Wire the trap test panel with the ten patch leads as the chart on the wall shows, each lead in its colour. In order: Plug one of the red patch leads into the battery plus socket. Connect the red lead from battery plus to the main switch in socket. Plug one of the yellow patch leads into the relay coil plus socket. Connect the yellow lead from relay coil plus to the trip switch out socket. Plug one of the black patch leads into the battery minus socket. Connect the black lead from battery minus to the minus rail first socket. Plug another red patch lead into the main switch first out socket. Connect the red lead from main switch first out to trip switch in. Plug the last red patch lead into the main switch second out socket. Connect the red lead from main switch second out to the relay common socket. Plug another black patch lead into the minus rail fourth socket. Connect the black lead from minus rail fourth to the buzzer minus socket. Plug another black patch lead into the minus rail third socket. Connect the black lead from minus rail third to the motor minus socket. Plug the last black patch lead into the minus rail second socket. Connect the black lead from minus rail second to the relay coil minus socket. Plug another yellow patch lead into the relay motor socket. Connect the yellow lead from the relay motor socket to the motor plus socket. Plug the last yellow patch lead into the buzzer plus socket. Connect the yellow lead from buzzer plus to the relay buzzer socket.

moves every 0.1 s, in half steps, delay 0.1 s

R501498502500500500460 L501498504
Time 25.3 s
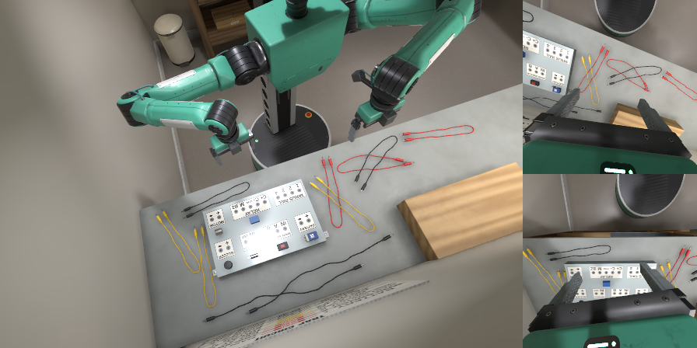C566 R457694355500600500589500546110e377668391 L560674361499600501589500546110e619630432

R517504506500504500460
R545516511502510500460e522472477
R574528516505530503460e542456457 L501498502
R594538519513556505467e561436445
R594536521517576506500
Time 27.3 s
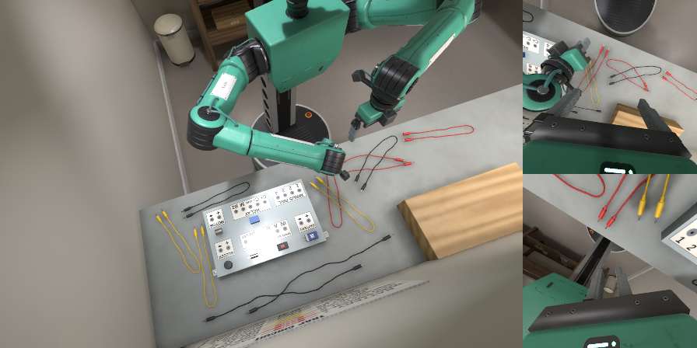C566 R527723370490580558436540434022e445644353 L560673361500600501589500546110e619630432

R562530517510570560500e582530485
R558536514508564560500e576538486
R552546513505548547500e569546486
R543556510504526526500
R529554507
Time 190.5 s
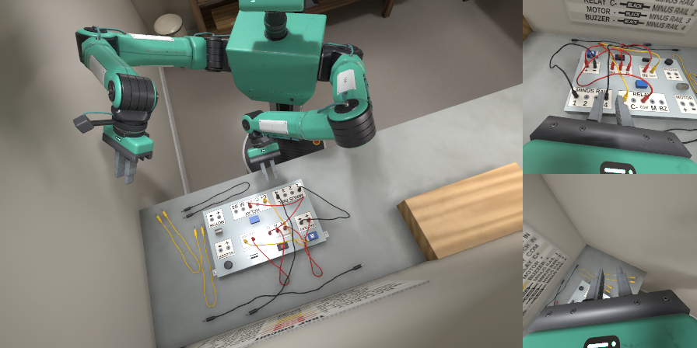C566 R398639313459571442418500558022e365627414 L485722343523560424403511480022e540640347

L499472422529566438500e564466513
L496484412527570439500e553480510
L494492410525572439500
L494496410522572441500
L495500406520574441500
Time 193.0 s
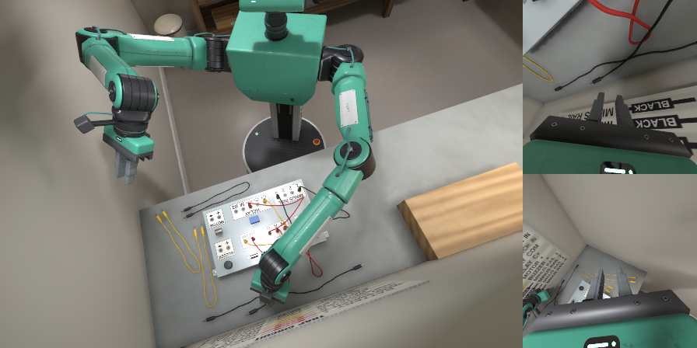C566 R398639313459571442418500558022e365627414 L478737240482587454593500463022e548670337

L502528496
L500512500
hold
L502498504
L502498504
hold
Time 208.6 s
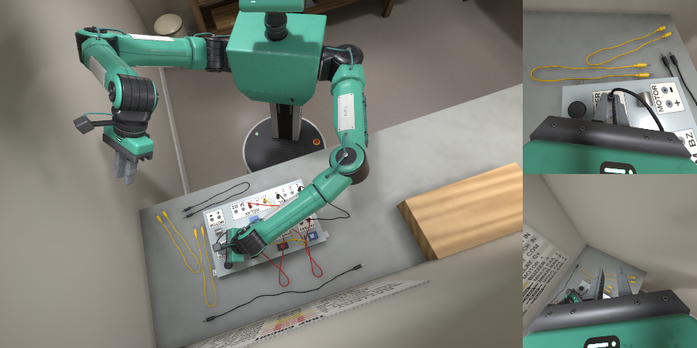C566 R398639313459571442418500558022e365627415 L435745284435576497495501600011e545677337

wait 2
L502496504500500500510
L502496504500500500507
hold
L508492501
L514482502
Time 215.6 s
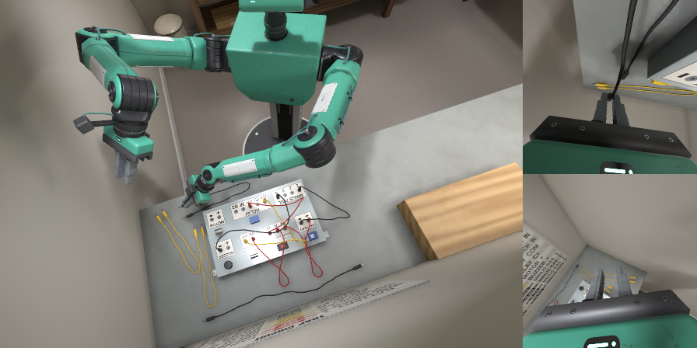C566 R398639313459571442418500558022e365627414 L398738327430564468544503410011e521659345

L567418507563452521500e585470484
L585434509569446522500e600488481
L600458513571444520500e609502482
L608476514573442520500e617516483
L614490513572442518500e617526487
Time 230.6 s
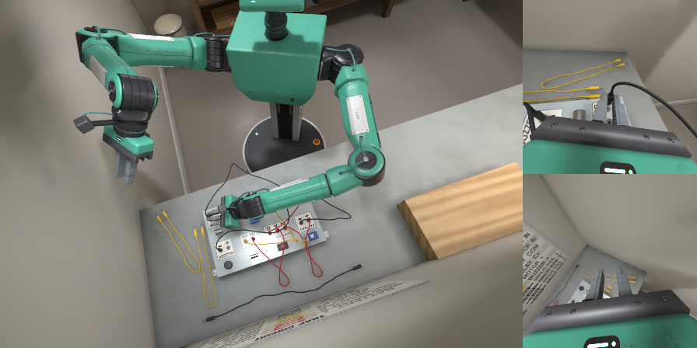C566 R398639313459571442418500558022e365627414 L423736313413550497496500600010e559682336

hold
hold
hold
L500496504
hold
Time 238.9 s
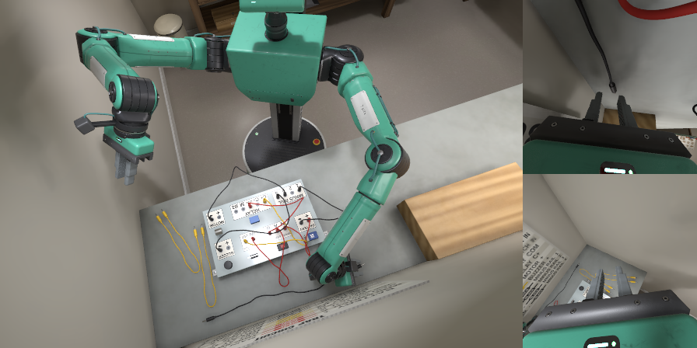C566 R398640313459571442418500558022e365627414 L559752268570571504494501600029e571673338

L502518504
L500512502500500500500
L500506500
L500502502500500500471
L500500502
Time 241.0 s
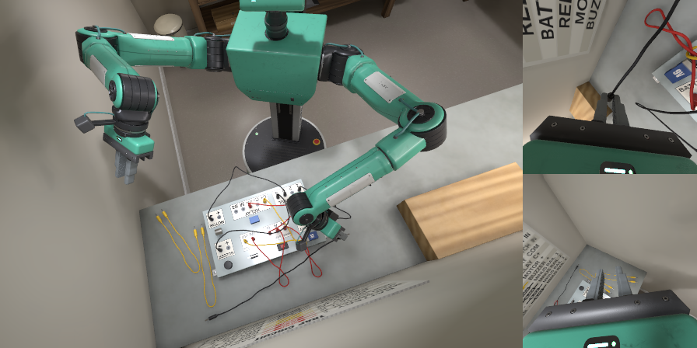C566 R398639313459571442418500558022e365627414 L540717292561575476445563555011e585648347

L426502593434450538500
L426500595436452541500e479494496
L426500595436452543500e467492494
L426502593441452547500e447472498
L431508586445454548500e441474497
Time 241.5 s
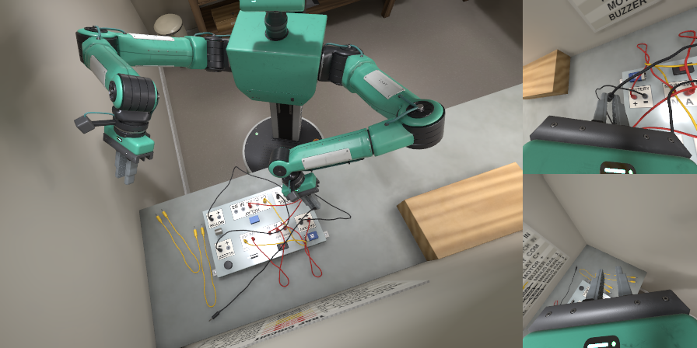C566 R398639313459571442418500558022e365627414 L521717317550574455414549486011e583645348

L437514580449458548500e440492489
L449526566459466543500e446514482
L460534553470474536500
L470544540482484522500
L478550533493492509500
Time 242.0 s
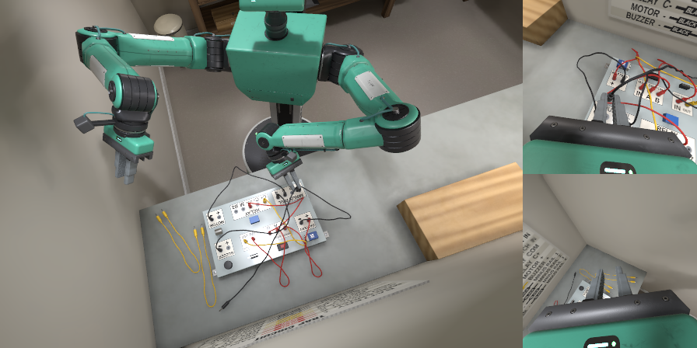C566 R398639313459571442418500558022e365627414 L506723334539571441415503448011e568644345

L484552522498498502500
L491550513
L497538508
L499526506
L500514504
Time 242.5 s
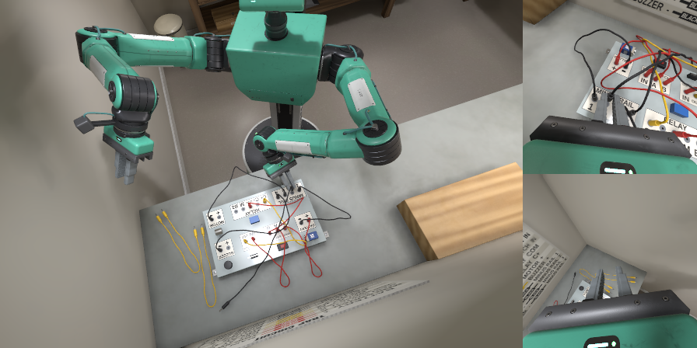C566 R398640313459571442418500558022e365627414 L503736339539571441416501446011e559653341

hold
hold
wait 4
L502506504500500504500
L504516504503500506500
L506518501e508510497
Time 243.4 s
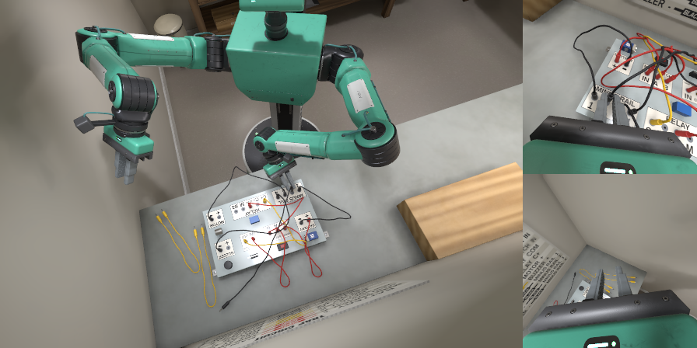C566 R398639313459571442418500558022e365627414 L503737339538571441416500446011e559654340

L504516500e498506498
L500514502
L500514502
L500514502
L502518502
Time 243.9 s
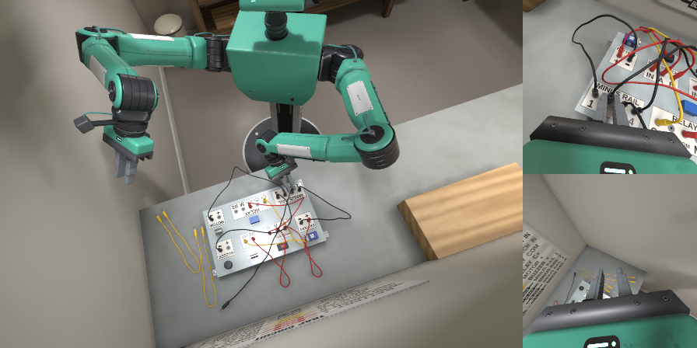C566 R398639313459571442418500558022e365627414 L504742339537572441416499446011e559657340

L502520502
L502518500
L502520500
L502520500
hold
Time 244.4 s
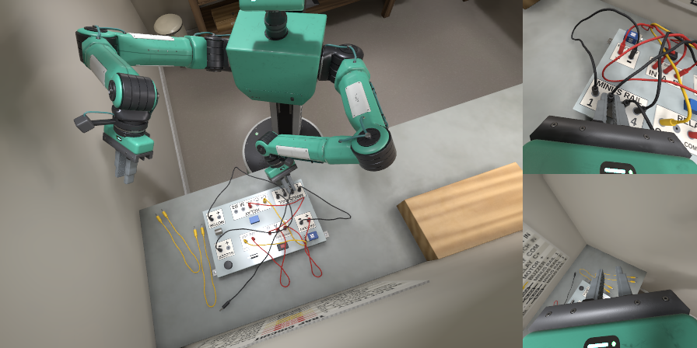C566 R398639313459571442418500558022e365627414 L504745339537571441416499446011e557659339

hold
L502508502
L502500502504500504510
L502498502504500504507
hold
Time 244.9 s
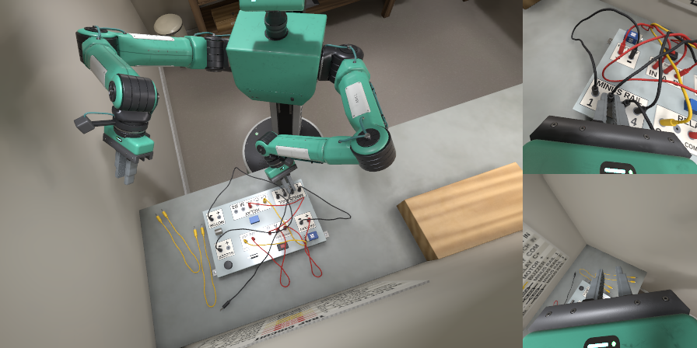C566 R398640313459571442418500558022e365627414 L504745339537572441416500446019e557659339

L500496504
L500496504
L500492502
L500486502
L502488502
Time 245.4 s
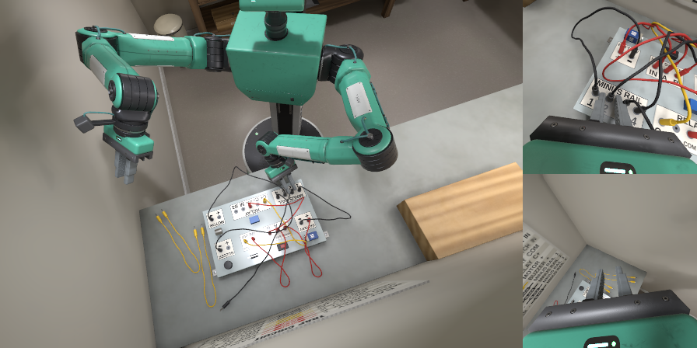C566 R398639313459571442418500558022e365627414 L503745339537573442416499446018e558659339

hold
hold
L500500502500500500482
hold
hold
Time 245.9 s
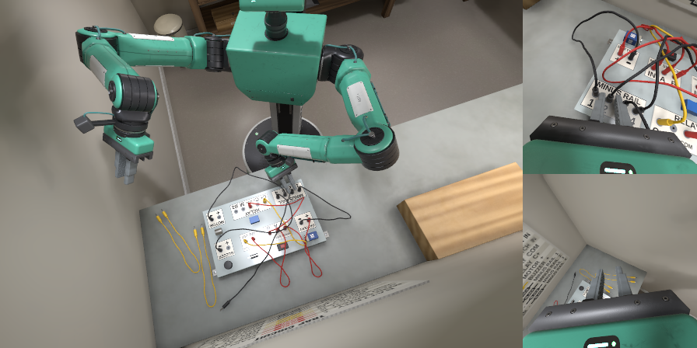C566 R398639313459571442418500558022e365627414 L504743339537573442416499446011e559658339

hold
hold
hold
L502504502498500498500
L502508500496500496500
L502514500
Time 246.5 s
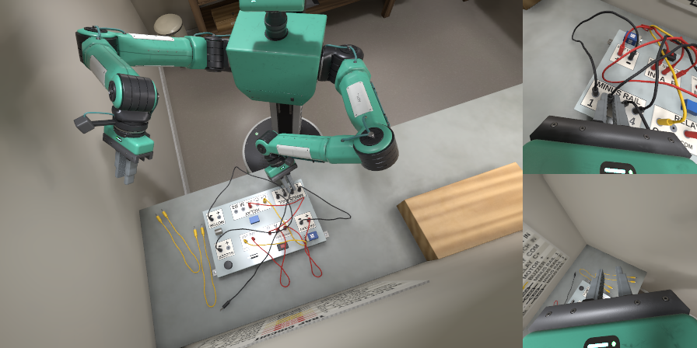C566 R398639313459571442418500558022e365627414 L503743339537572441416499446011e558658339

L502518500
hold
hold
hold
hold
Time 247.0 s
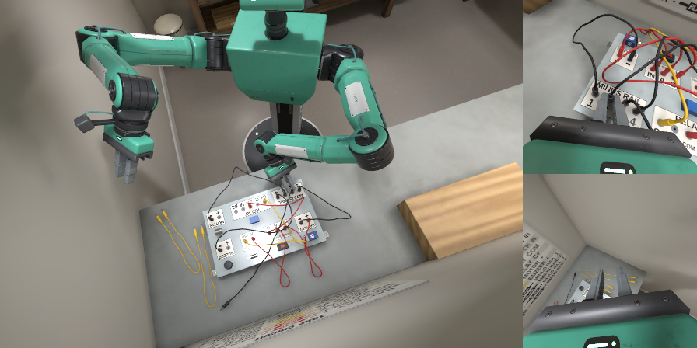C566 R398639313459571442418500558022e365627414 L503744339539569439416499446011e556659339

L502506502
L502498502
L502496502e506490503
Le502492502
hold
hold
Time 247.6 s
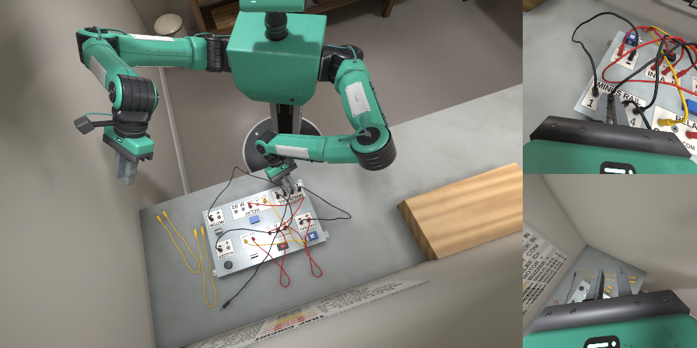C566 R398640313459571442418500558022e365627414 L504744339538571441416500446011e557657340

hold
R515530506 L502496502498500500510
R527564511 L500494502498500500507
R542598515 L497488508
R550618518 L492480515
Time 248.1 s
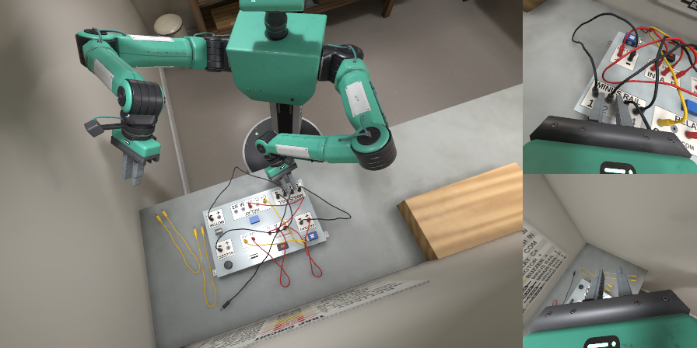C566 R401646314459571442418500557022e364629414 L504743339538571440416499446018e557657340

R557630520e499532472 L489468523
R557632522e506530467 L485460528
R559632522e511534458 L483454530e477456515
R557628520e515536452 L487450528e476436523
R550618518e518536450 L490430517e493426529
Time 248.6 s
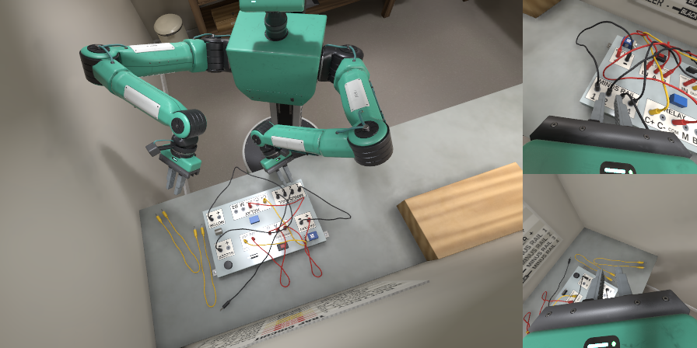C566 R415680319459571442418500557022e364637407 L500735345538571440416499446018e553651342

R544602517e521534453 L500414502500500500504e514412539
R536578514 L524422463e554426536
R527556511 L546436424e589458526
R517528504 L561456397e606490516
L568466386e602502515
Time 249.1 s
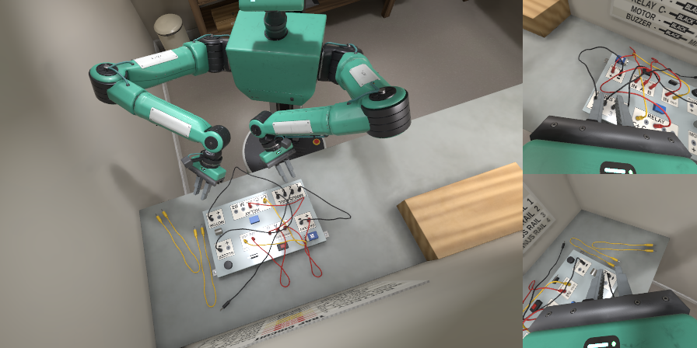C566 R425705323460571442418500557022e368644396 L503716339538571440416499446022e562633350

L567472384e592510514
L567472384e582514515
L567472384e570518514
R500498502 L567474384e558518512
L561476395e541516507
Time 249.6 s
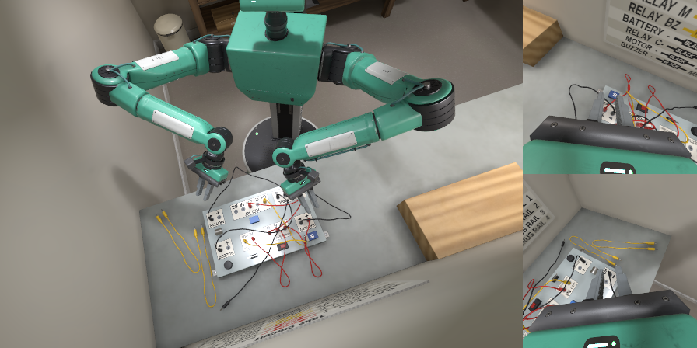C566 R426706322460571442418500557022e368645396 L520709307537571440416499446022e586635354

L554478407
L540482429
L529488450500500498500
L513494476
L503498494
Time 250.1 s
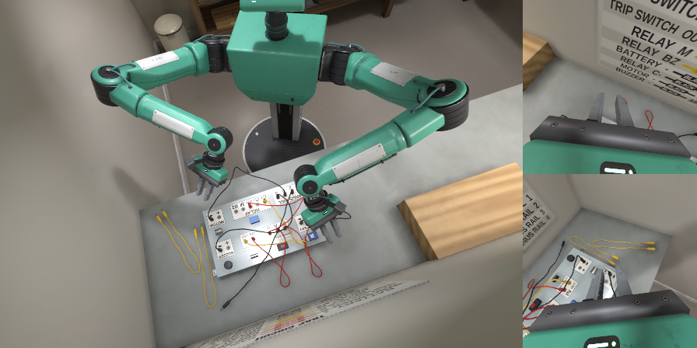C566 R426706322460571442418500557022e368645396 L533704286537571440416499446022e594638356

hold
hold
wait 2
R498500502 L498498502
hold
L498500502
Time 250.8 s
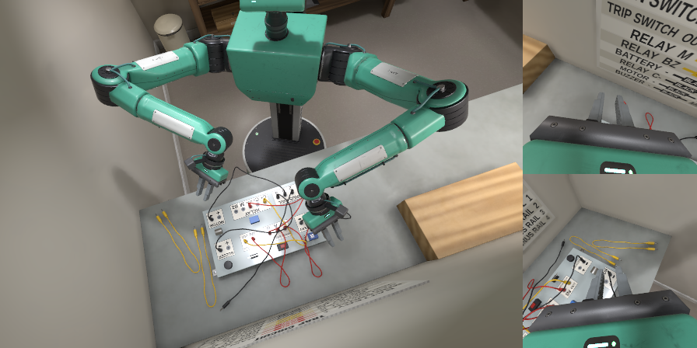C566 R426706322460571442418500557022e368645396 L534704284538571440416500446022e594638356

hold
hold
hold
B501499496
B504495484
B509489467
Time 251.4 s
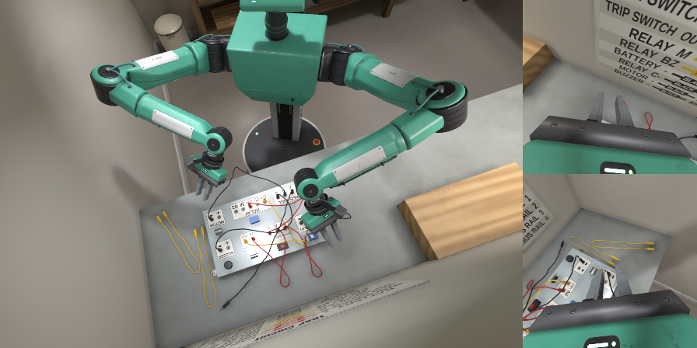C566 R425706323459571443419500558022e368645396 L532704283537571440415500447022e593638355

B512484452
B515480440
L495496505 B516478434
B517478433
B515480437
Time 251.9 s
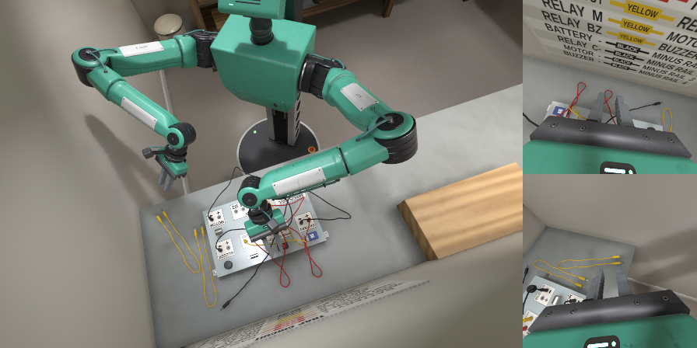C566 R386706336449571452432500573022e347645417 L483704276525571434406500465022e562638336

B513483447
B510487460
B506493477
hold
hold
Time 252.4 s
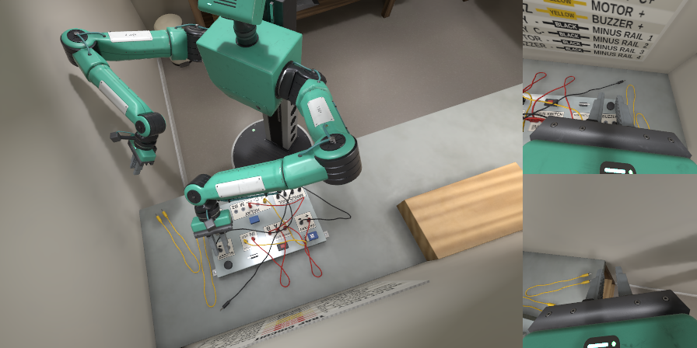C566 R359707350443571460443501582022e332645439 L447704277515571431402500479022e530638323

hold
hold
hold
hold
hold
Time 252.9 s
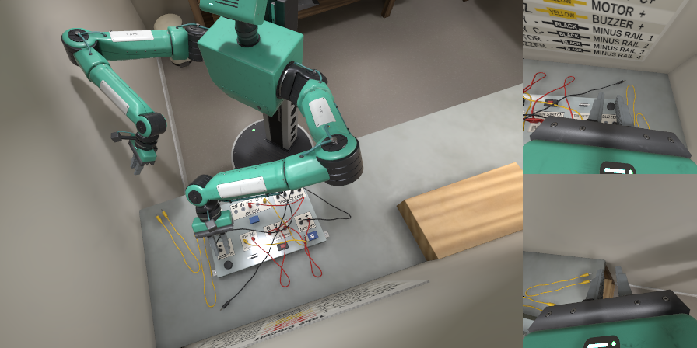C566 R360706350442571460443500582022e332645439 L447704276515571431402500479022e529638323

hold
L499508476501494515508
L494518452501484533500
L492524439505472558500
L488522441510462578500e547556483
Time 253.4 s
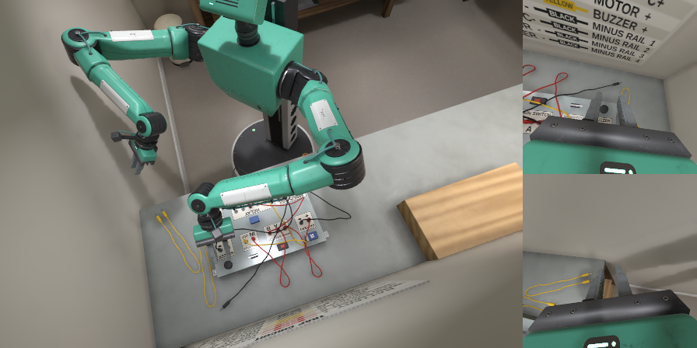C566 R360706350442571460443500582022e332645439 L447707270509573433406484471030e531642321

L490520445516456586500e549558486
L490518449522454588500e548560489
L489520452530452586500e542562490
L487522453535450583500
L488526454541450578500
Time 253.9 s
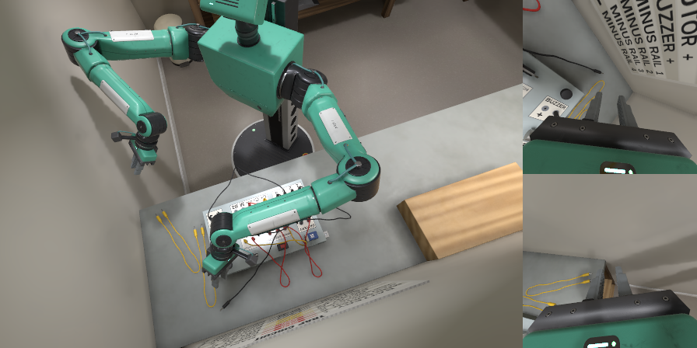C566 R361706350442571460443500582022e332645439 L444713255475580445459440431030e544656318

L490528458547452575500
L488530463552452572500e510556493
L490536467557454568500e506556495
L489546470557460559500
L492558471550468546500
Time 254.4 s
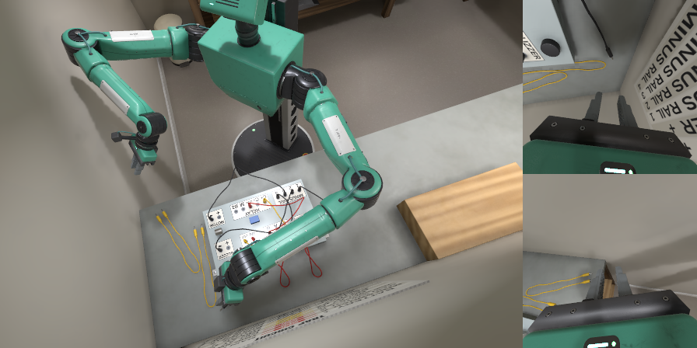C566 R361706350442571460443500582022e332645439 L441722244445575464528477407030e549672316

L494570479530480528500
L495572487
L497560495501500502500
L499542498
L501520502
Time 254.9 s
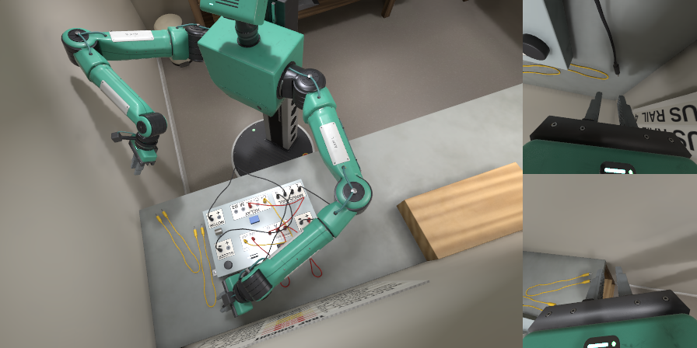C566 R361706350442571460443500582022e332645439 L440740239436571471541500409030e546685315

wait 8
L499496503
hold
L499496503
hold
hold
L501512502506508481500
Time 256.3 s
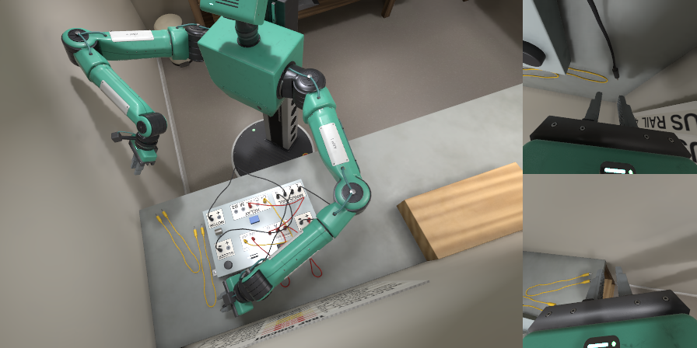C566 R361706350442571460443500582022e332645439 L439742239436571471541500409030e546686315

L504528498511516465500
L500536500514520461500
L503540501512518467500
L503534501508510480500
L504526503
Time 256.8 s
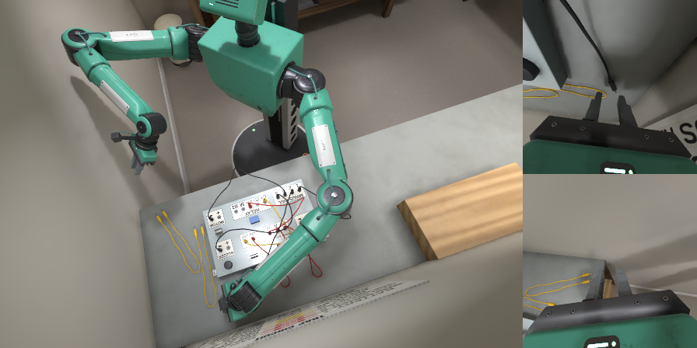C566 R360706350442571460443500582022e332645439 L440749238453587486529500404030e532685312

L504518503
L501510502499500498500
hold
L497500504500500500470
hold
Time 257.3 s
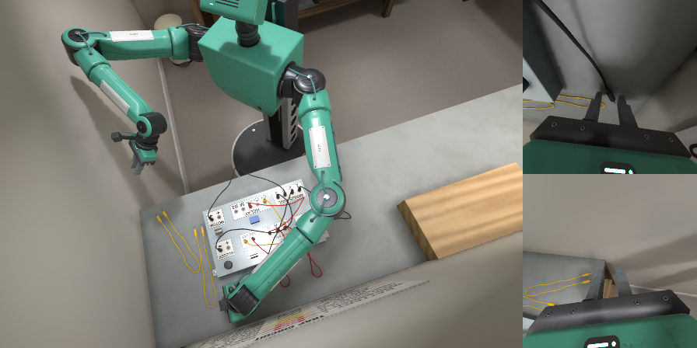C566 R361706350442571460443500582022e332645439 L440754238456589487528500404030e529687312

hold
hold
hold
L498502501
hold
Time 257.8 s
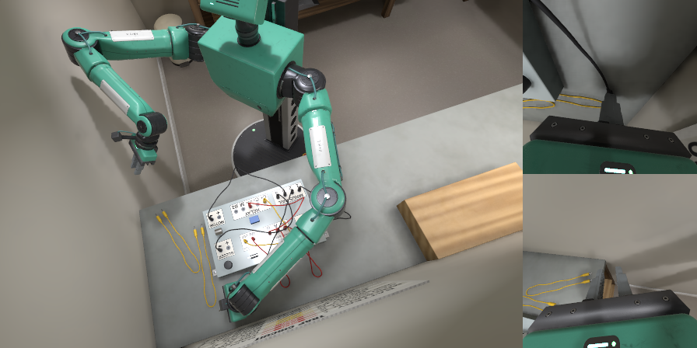C566 R361706350442571460443500582022e332645439 L441753238456589487528500404000e529687312

hold
L501498502
hold
hold
L499498503
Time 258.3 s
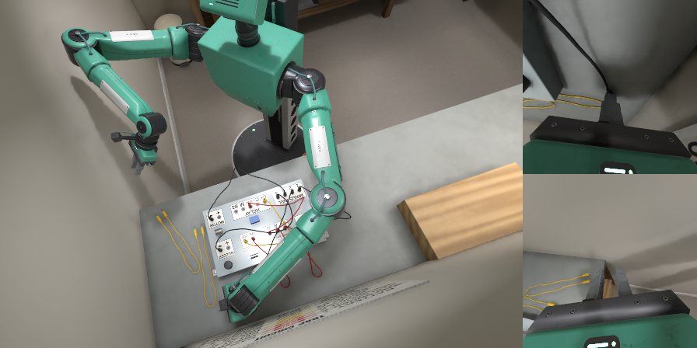C566 R361706350442571460443500582022e332645439 L441753238456589488528500404000e529687312

L499498503500500500522
hold
hold
hold
hold
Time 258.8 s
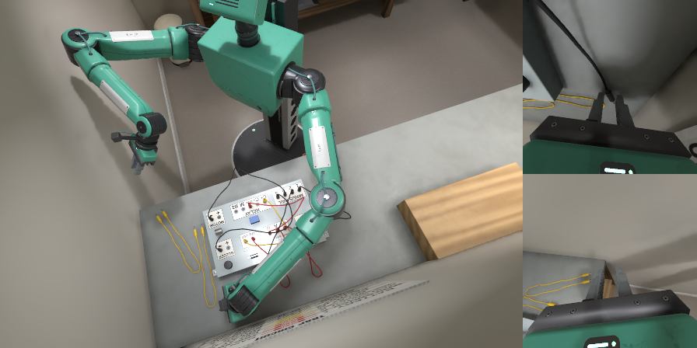C566 R361706350442571460443500582022e332645439 L440754238456589488528501404022e529687312

L499484503
L499470503
L500452504
L500440504
L499444503
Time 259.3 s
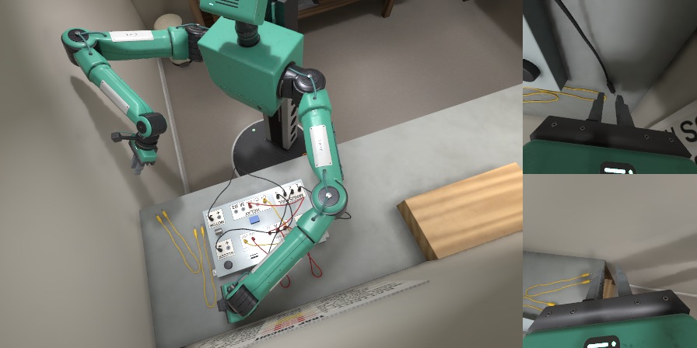C566 R361706350442571460443500582022e332645439 L440747238456589488528500404022e530685312

L501460502
L501478502
hold
hold
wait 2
L500496504
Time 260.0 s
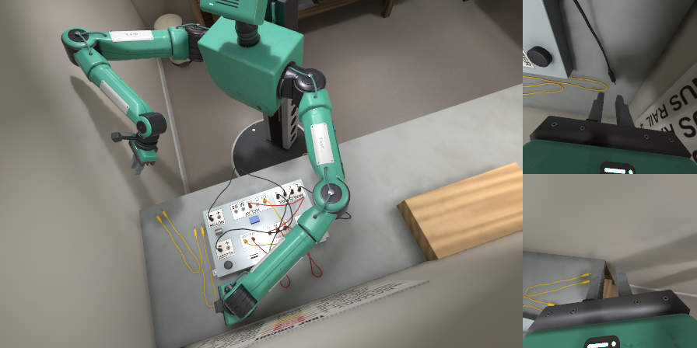C566 R361706350442571460443500582022e332645439 L440740238456589488528501404022e530681312

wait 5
L501498502
hold
L502498504
hold
hold
L499500503496496509507
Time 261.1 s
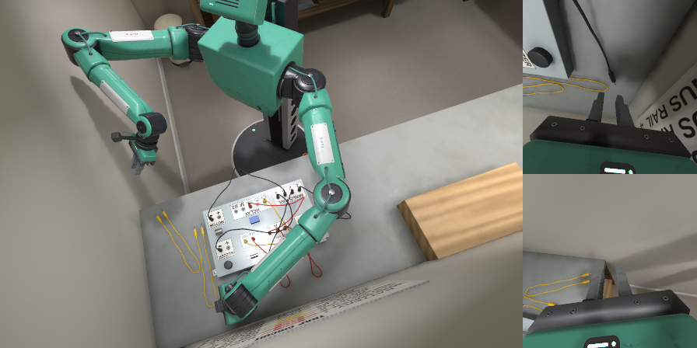C566 R361706350442571460443500582022e332645439 L441740238456589488528501404022e531681312

L496504502491490518500
L496506502488486529500
L492502502486484534500
L495502503488486530500
L495500503493492521500
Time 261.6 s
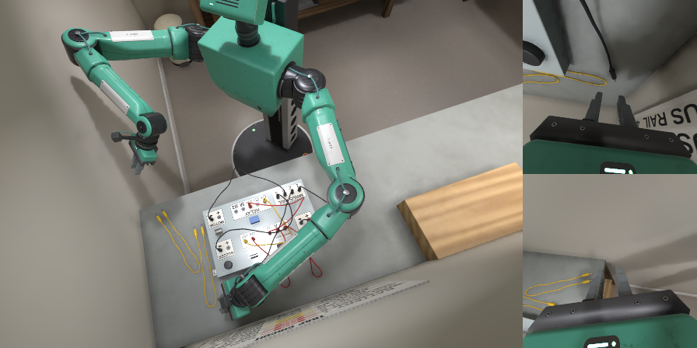C566 R361706350442571460443500582022e332645439 L440741238442578476537499407029e541685314

L497500504
hold
hold
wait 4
L501508502
L501520502498500501500
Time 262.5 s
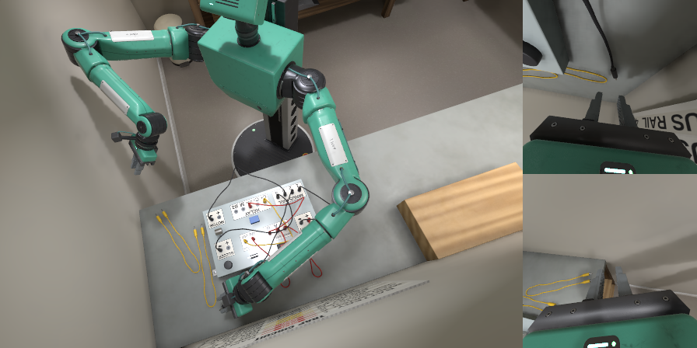C566 R361706350442571460443500582022e332645439 L439742238436572472540500408029e544687314

L499532503499500503500
L500536504499502503500
L499530503
L501520502
hold
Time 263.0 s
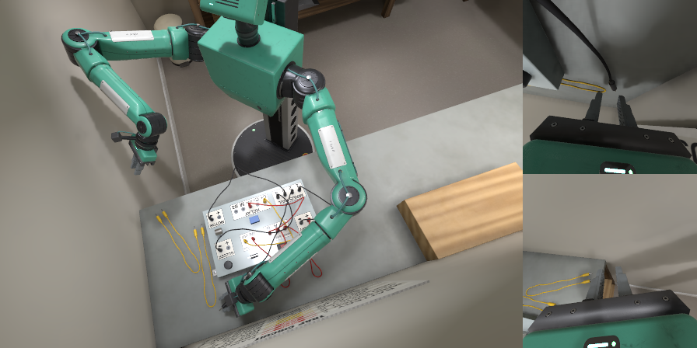C566 R361706350442571460443500582022e332645439 L439750238435571472539500408029e544691315

L502500504
hold
hold
L499498503
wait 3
L500508504
L500518504
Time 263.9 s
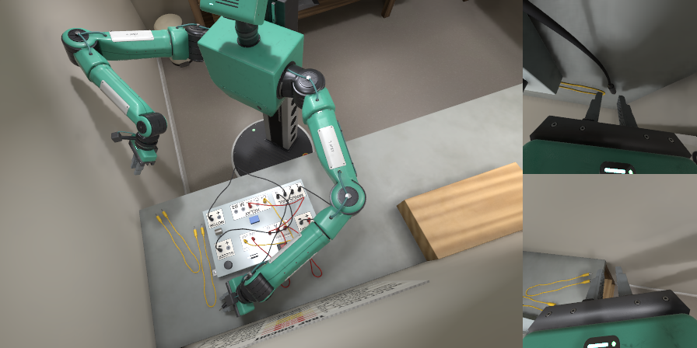C566 R361706350442571460443500582022e332645439 L439751238435571472539500408029e544692315

L499520503
L498512501
L499506503
hold
hold
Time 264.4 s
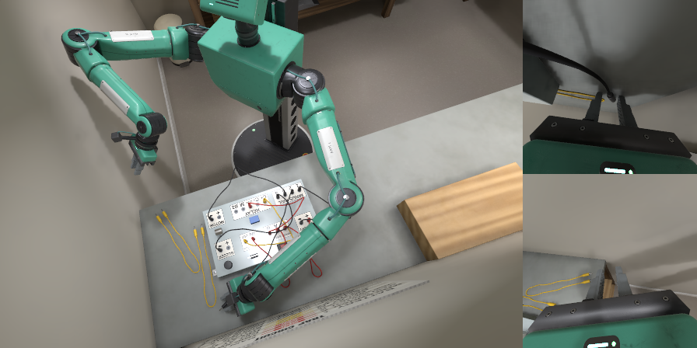C566 R361706350442571460443500582022e332645439 L439755238435570472539500408029e543694315

L502498504500500500471
hold
L501498502
hold
hold
